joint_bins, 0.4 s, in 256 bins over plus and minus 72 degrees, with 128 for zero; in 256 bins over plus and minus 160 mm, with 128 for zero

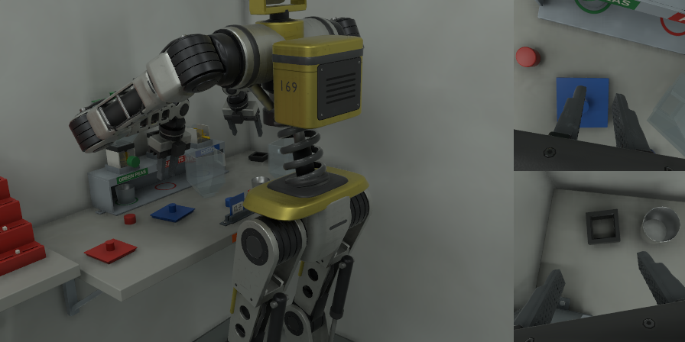R joints 65 41 -79 73 45 -83 100, 558 -359 124, 21 -43 -88, -90 -44 1, 82. L joints 57 25 -81 103 44 -88 81, 435 59 113, 29 3 -96, 10 -100 0, 30. Torso joints 461. Base. Camera -812 870 610, 70 -64 -32, -69 -72 -4

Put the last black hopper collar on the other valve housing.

122 119 129 99 125 142 125 191 128 128 128 128 128 128 128 70 128 128 128 128
